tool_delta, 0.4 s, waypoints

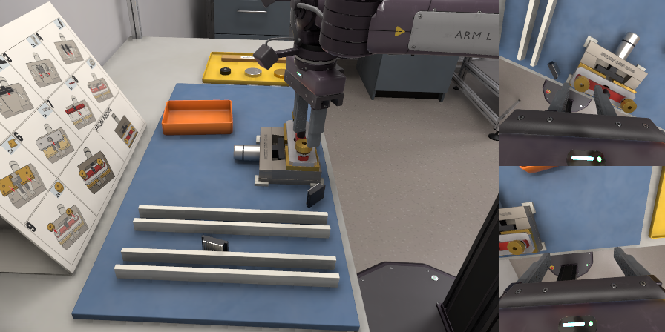R 125 326 811, 0 100 0, 5 0 100, 110. L 103 339 569, 0 100 0, -34 0 94, 42. Base. Camera 450, 1 59 81, 100 -2 0

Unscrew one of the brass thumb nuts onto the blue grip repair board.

R500500500 L503498520500499501460 B500500500
